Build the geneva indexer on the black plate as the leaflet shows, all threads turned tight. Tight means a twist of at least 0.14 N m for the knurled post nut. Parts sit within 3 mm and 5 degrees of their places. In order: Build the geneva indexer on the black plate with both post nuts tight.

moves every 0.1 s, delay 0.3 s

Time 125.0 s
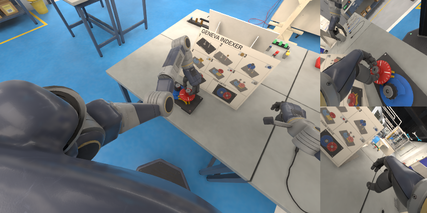C560 R626627315523594527539466586044t515518624i524576625m506576625r490540566l478539560e623556208 L536637358500600500426500568029t514476624i524432625m506432625r490457556l478459551e495599308

L498500500501448500500r500501505l500501504
L499500499500448500500r500501503e497520457
L499500499500448500500r501502503l500500502
L499499500500449500500r501502504
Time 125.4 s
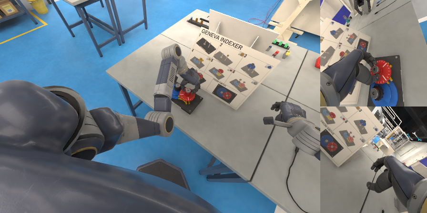C560 R626627315522594527539466586044t515518624i524576625m506576625r490540566l478539560e623556208 L536638358500600500400500499032t515477624i524430625m506430625r490459561l478460555e495610291

L499499500500449500500r500501503e498506467
L500500499500448500500l501500502
L500500499500448501500r500499501l501501503
L499500500500449501500r500499501
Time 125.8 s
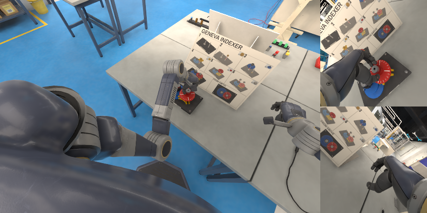C560 R626627315523594527539466586044t515518624i524576625m506576625r490540566l478539560e623556209 L535638358500600499430500428032t515477624i524430625m506430625r490461564l478460557e493616274

L500500499500449501500r500499501
L500500499500448501500
L500499499500448501500
L500499499500448501500
